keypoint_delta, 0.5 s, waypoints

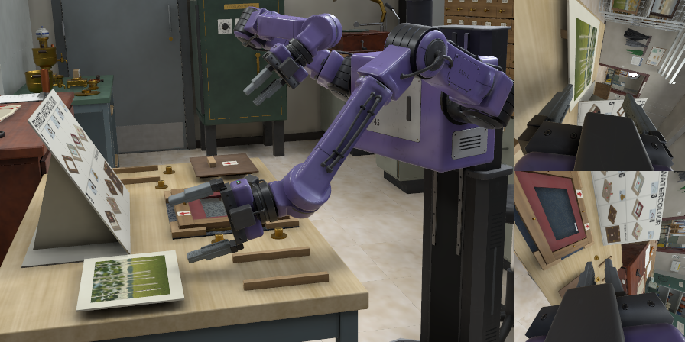R -15 228 1573, -76 64 -14, -63 -77 -12, 22. L -134 380 1107, -96 24 -14, -24 -97 -2, 94. Camera 463, -1 25 97, 100 4 0

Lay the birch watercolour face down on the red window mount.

R500500500500501500500501500 L497508498504492489497494493
